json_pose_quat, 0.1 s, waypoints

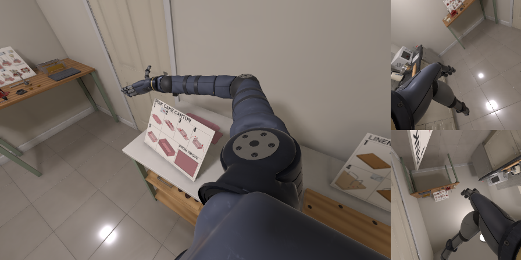R 711 -515 396, 90 -38 19, 42 69 -60, 96, tips 15 -36 106, 21 130 107, 4 130 108, -13 131 104, -31 125 83. L 531 238 349, 0 0 -100, -100 0 0, 96, tips 15 12 123, 21 -106 124, 4 -106 125, -13 -107 122, -28 -104 102. Base. Head -58 46. Camera 93 -69 757, 37 -59 -72, -85 -53 0
{"right": {"position": [0.711, -0.515, 0.396], "rotation": [0.667, -0.080, 0.631, -0.388], "gripper": 0.096, "thumb": [0.015, -0.036, 0.106], "index": [0.021, 0.130, 0.107], "middle": [0.004, 0.130, 0.108], "ring": [-0.013, 0.131, 0.104], "little": [-0.031, 0.125, 0.083]}, "left": {"position": [0.531, 0.238, 0.349], "rotation": [0.000, 0.707, -0.707, 0.000], "gripper": 0.096, "thumb": [0.015, 0.012, 0.123], "index": [0.021, -0.106, 0.124], "middle": [0.004, -0.106, 0.125], "ring": [-0.013, -0.107, 0.122], "little": [-0.028, -0.104, 0.102]}, "base": [0.000, 0.000, 0.000], "head": [-1.013, 0.803]}

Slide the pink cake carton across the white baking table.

{"right": {"position": [0.682, -0.597, 0.370], "rotation": [0.572, 0.113, 0.728, -0.361], "thumb": [0.015, -0.037, 0.106], "index": [0.021, 0.129, 0.107], "little": [-0.030, 0.125, 0.083]}, "head": [-1.004, 0.803]}
